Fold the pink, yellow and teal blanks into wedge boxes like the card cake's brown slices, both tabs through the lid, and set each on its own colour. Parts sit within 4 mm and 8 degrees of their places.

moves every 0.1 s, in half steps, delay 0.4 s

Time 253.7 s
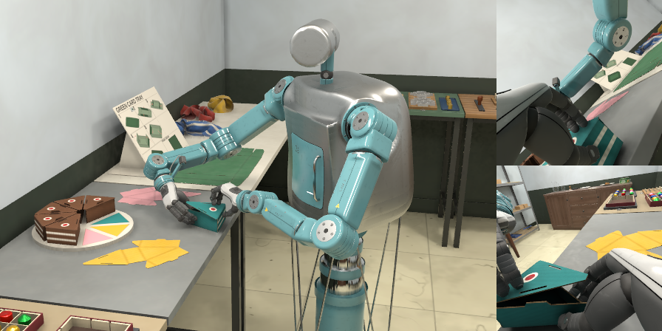C519 R455696702573567487479504402018t516521624i521555624m504553626e479658776 L477688701457576548550565442030t516476624i521432625m504429625e552668604

R501502502t500499500i500501500m500501500 L504502500
Rt500499500 Li500498500m500499500
Rt500499500i500502500m500502500
Rt500498500i500503500m500503500 L499500498
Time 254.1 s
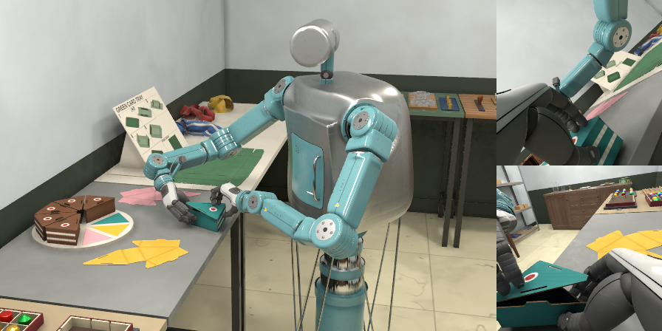C519 R455696702573567487478505402018t516521624i521555624m504552626e479658776 L477688700458577549550564442031t516477624i521432625m504429625e551668604

Rt500496500i500506500m500506500 Lt500499500m500501500
Rt500495500i500513501m500513500 L496500502t500498500i500501500
Ri500515501m500514499 L493500503t500497500
Ri500513501 L490500502i500504500m500502500
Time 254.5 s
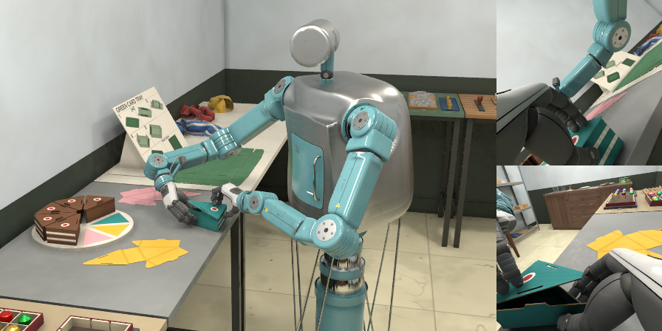C519 R456696702573567487479505402021t516519624i521556624m504554626e479658776 L478688700458577549550564442033t515478624i521431625m504429625e552668604

Rt500501500i500505500 L492500501t500499500i500503500
Rt500510500i500499500 L492500501i500502500
Rt500509500m500499500 L490500502
Rt501509499i500496499m500498500 L490500502
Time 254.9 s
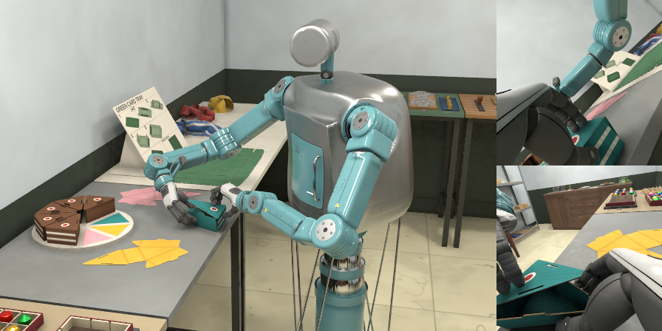C519 R456696702573567487478505402034t515514624i521565625m504563626e479658776 L478688700458577549550564442033t515477624i521430625m504429625e551668604

Rt501505499i500495499 L490500502
Rm500498500 L492500501
L492500501
Rt500502500 Lt499500500
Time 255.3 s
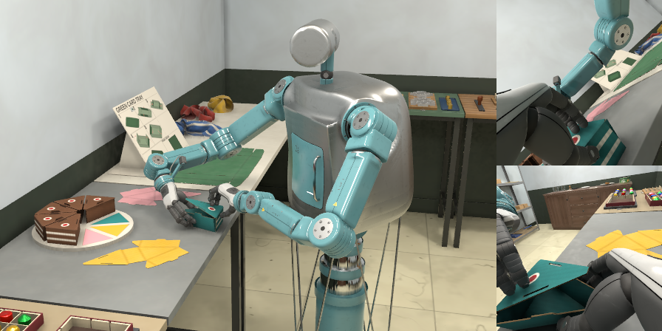C519 R456696702573567487478505402038t515518625i521573625m504570625e479658776 L475688701458577549550564442029t516476624i521433625m504431625e549667605

Rt500504500i500496500
Rt500505500i500495500m500499500
R503500501m500498499
Rt500506499m501497499
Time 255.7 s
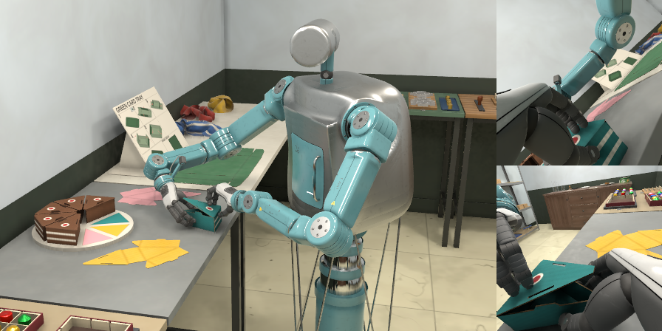C519 R455696702573567487478505402033t515521624i521571625m504568625e479658776 L474688701458577549550564442030t516477624i521433625m504431625e548667605

Rt500504499
Rt500502500i500498500m500499501
Rt500501500i500499500
Rt499500500m500500501 L496502500497500499500
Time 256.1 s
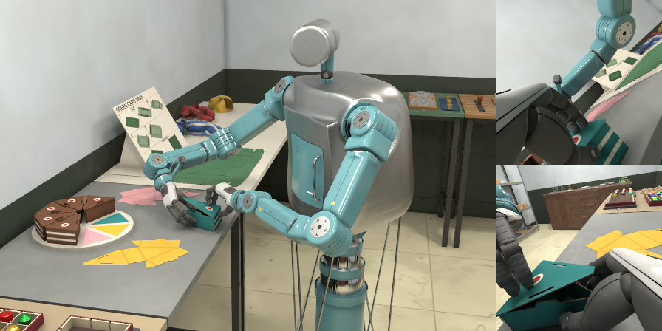C519 R455696702573567487478505403030t515523624i521570625m504567625e479658776 L474688701458577549550564442030t517477624i521433625m504431625e548667605

L494502502494500496500
Ri500500499 L494502502491500493500
Rt500499500 L495502504489500490500
L495502504486500489500
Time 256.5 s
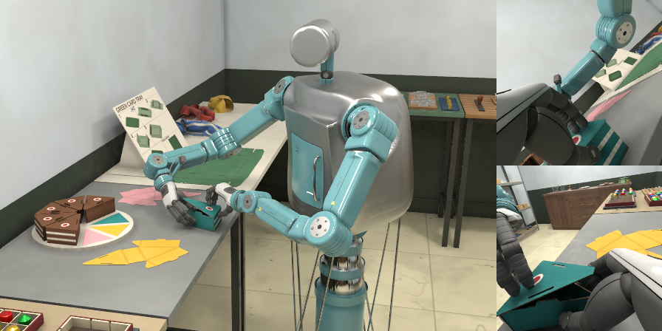C519 R455696702573567487478505403030t515523624i521569625m504566625e479658776 L474688701458577549550564442030t517477624i521433625m504431625e548667605

L495502504483500486500
Ri500500501 L495502504480500485500
L495504504480502485500
L495504504483502486500
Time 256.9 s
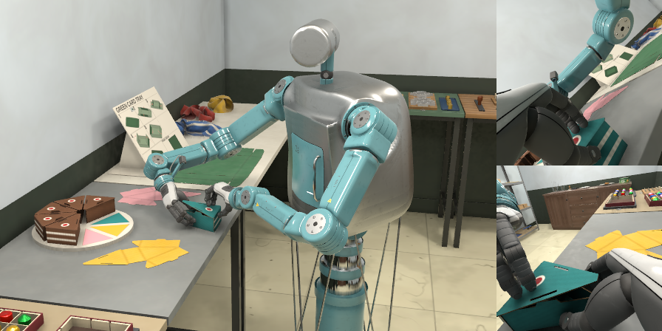C519 R455696702573567487478505403031t515523624i521570625m504567626e479658776 L473688702462581544553558438030t517477624i521433625m504431625e544665605

L495504504484500487500
L499504503488500492500
L498504501494500496500
hold
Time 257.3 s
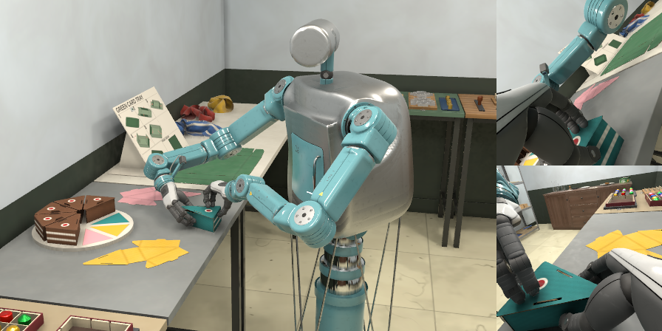C519 R455696702573567487478505402032t515522624i521571625m504567626e479658776 L473689702472590534558544432030t517477624i521433625m504431625e537660607

hold
L510498498t498500500i500498501m500499501
R500500500501500502500 L523488492t498514501i500484501m500487501
R504498498504500514500t500499500i500501500m500501500 L542470477t497534498i500463497m500466499
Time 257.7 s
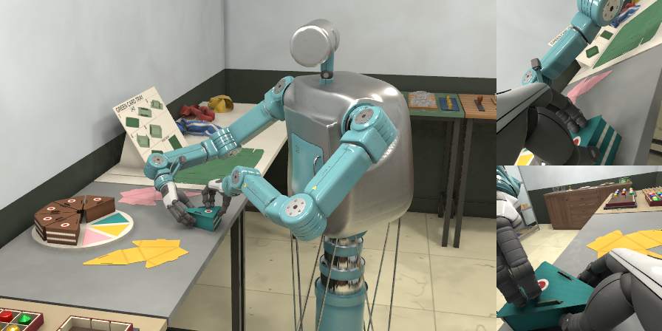C519 R456696702573567487478505402032t514521624i521570626m504567626e479658776 L472689702477594526561535428031t517478624i521433625m504431625e532657608

R508498499505502526500t500498500i500502500m500502500 L557454460t500545491i500452490m500455493
R511496500505502531500t500497500i500503500m500503500 L561450445497500503500t501536490
R508494499505502531500t500495500i500505500m500507500 L554456433492502508500t500521491i500479491
R508496499507502532500t500491500i500509500m500513500 L536472417486504517500t499509495m500490495
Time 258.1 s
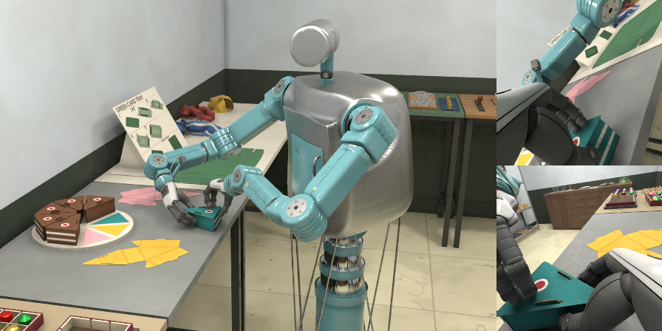C519 R456696702573567487479505402032t515521624i521570626m504567626e479658777 L475688702478594526561534428036t515480625i521429626m504428626e533657607

R508496499507502532500t500486500i500513500m500517500 L518488405480506524500t500504497e555450426
R511498500505500531500i500512500m500515500 L507496401477508527500
R511498500505500531500t500493500 L503498401477508527500m500498499
R511498500505502533500 L502500399477508527500
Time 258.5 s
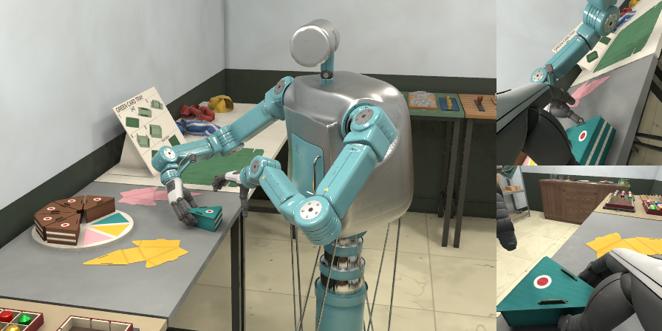C519 R457696702559580489477504403037t515519624i521573626m504569626e481657783 L485679693476594525560535428096t515522618i521384617m504386620e541654596

R510498498507502532500 L504500398475508528500
R510498498506500530500 L505500400475506528500
R510498498505500531500 L503498401478506529500
R511498500505502531500 L502500399478508529500
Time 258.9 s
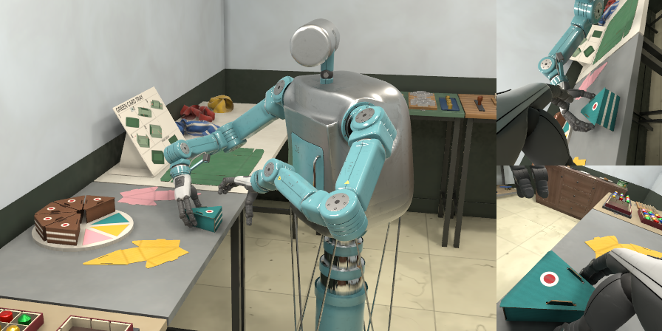C519 R458696702536593492475502403067t515506624i521587626m504588626e483656789 L489676670458590511549533419096t515528614i521379615m504379616e555643581

R511498500506502530500e506498513 L502500399475508528500
R506500499503500518500 L504502398475506528500
R502500499501500506500 L501502397477506527500
L501502397477506527500
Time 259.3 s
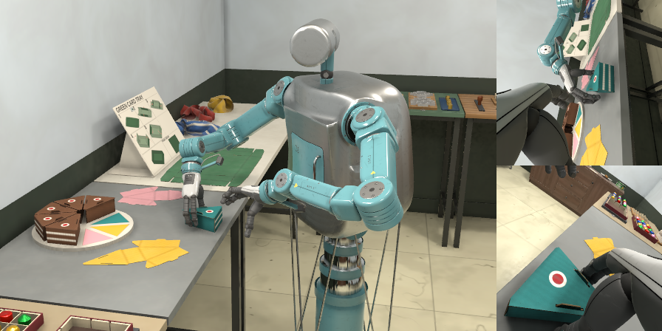C519 R459696702514599496474500403068t515505624i521588626m504589626e485655793 L489676648440580499538527412096t515528614i521379615m504379616e572633572

L501500397476506530500
L502502399476506530500
L502502399477506527500
L501500408480506524500
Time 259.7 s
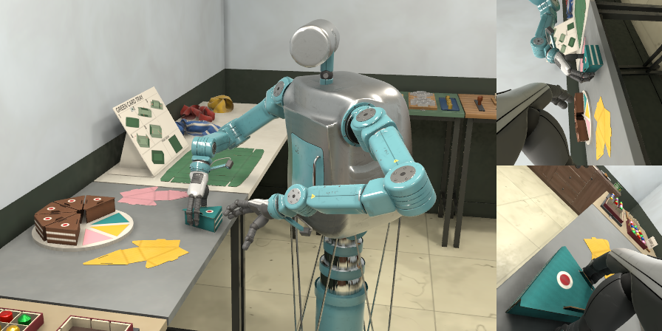C519 R460695702499600498474498404068t515505624i521588626m504589626e486655795 L489675626425565489529518406096t515528614i521379615m504379616e588623570

L502500423483506521500
L500500454489502514500
L499500483496500506500
hold
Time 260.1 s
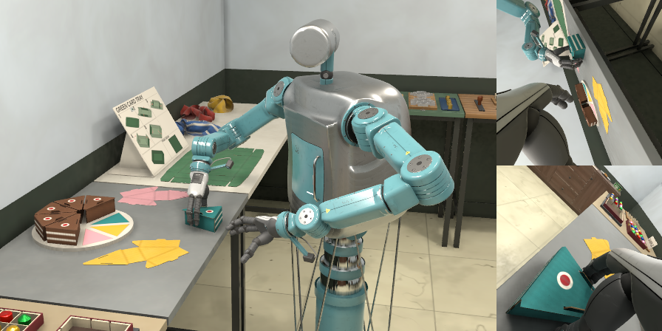C519 R460695702500600498473498404068t515505624i521588626m504589626e486655795 L490675604412545484521506402096t515528614i521379615m504379616e596618571

hold
R502500499t501504500i500499500m500497500
R502500499500502500500t501509500i500493500m500492500
R503500501t500513500i500490500m500488500
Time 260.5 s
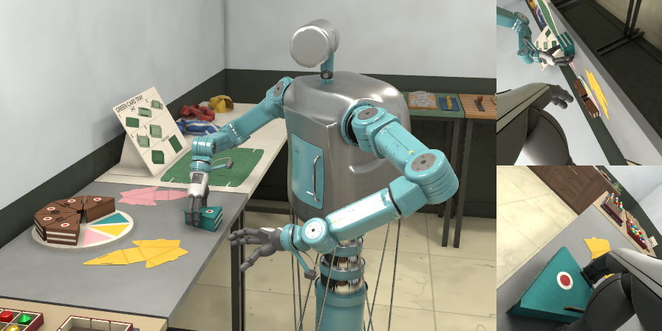C519 R460695702500600498473498404068t515505624i521588626m504589626e486655795 L490675593408534483518500402096t515528614i521379615m504379616e598617571

Rt500512500i500490500m500488500
R500500500t500511500i500489500m500487500
Rt500509500i500487500m500487500
Rt500499499i500498499m500500499
R500498500t501504499i500497499m500503499
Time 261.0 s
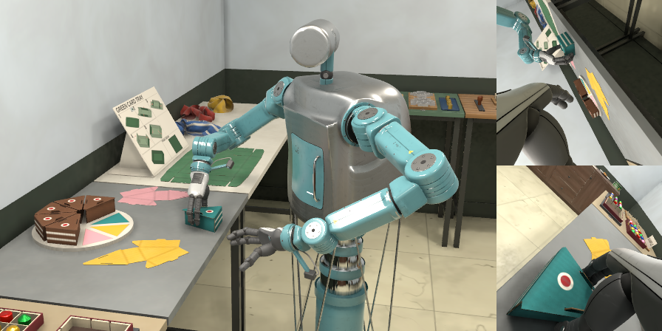C519 R461695702500600498473498404055t515512624i521582626m504582626e487655795 L490674593408534483518500402096t515528614i521379615m504379616e598617571

R501486502t501508499
R501470502t501507499i500497499m500500499
R500462500t500508499i500494499m500497499
R500464500i500492499m500496500
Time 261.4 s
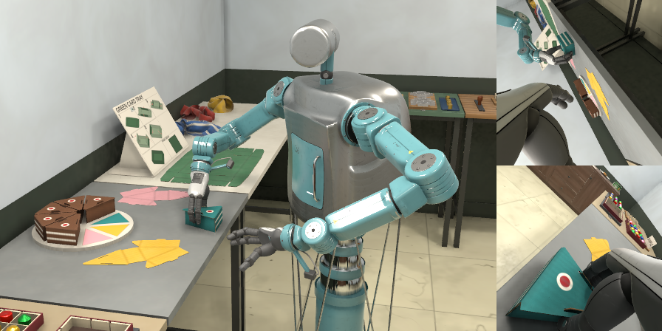C519 R461695702500600498473498404040t515517625i521575626m504570626e486655795 L490674593408534483518500402096t515528614i521379615m504379616e598617571

R500478500
Rm500498500
Rt501507499i499493499
hold
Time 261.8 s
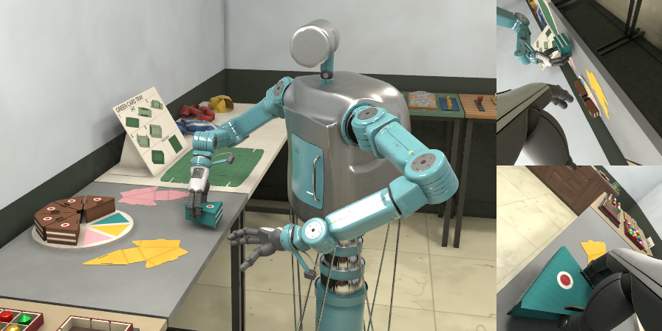C519 R461690702500600498473498404040t515520624i521576625m504573624e485653795 L490674593408534483518500402096t515528614i521379615m504379616e598617571

R494500502500498500500
R472502512500486500500
R445502524500474500500
R423500533500464500500
